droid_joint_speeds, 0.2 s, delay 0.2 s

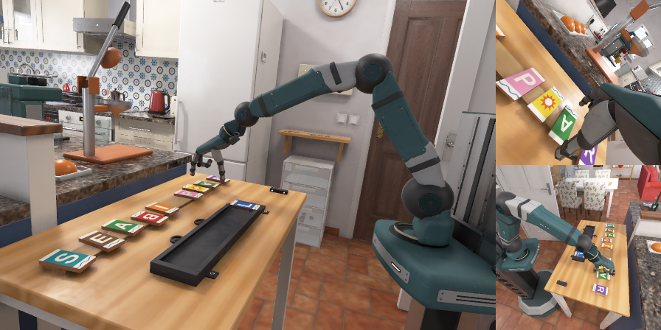R joints 20 26 93 24 -9, 648 -206 46, -2 -9 -100, 97 -23 0, 61, tips 15 -5 124, 15 98 125, 6 43 74. Torso joints 480. Camera 512 761 308, 1 -98 -22, -99 -3 10

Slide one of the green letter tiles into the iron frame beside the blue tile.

[-0.01, 0.04, 0.06, -0.10, 0.00, 0.36, 0.000, 0.000, 0.000, 0.000, 0.000, 0.000, 0.000, 0.000, 0.000, 0.000]
